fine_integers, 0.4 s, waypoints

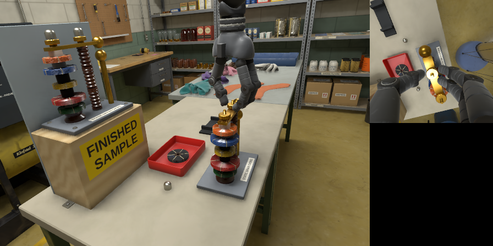R 496 -563 1099, 0 -1 -100, -72 69 0, 30, tips 0 -27 177, 15 25 178, -15 26 178. Base. Camera 560 31 1306, 11 -91 -41, -99 -8 -8
49567,-56321,109912,12315,-28849,65,2952,0,-2664,17653,1517,2509,17770,-1517,2567,17822,0,0,0

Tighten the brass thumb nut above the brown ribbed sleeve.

49548,-56344,109847,12238,-28878,33,2438,0,-2314,17653,1517,2209,17770,-1517,2167,17822,4,4,-1
